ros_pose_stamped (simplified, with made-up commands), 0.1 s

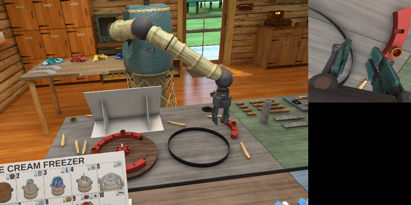R 709 317 86, 0 -1 -100, -6 100 -1, 44. Base. Camera 1705 -115 696, -90 7 -43, 10 99 -5
pose: {position: {x: 0.7093, y: 0.3175, z: 0.0863}, orientation: {x: 0.029, y: -1.000, z: 0.003, w: 0.002}}
gripper: {position: 0.0437}
base: {forward: 0.0000, left: 0.0000, turn_left: 0.000}

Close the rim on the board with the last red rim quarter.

pose: {position: {x: 0.6946, y: 0.3754, z: 0.0755}, orientation: {x: -0.016, y: -1.000, z: 0.000, w: -0.001}}
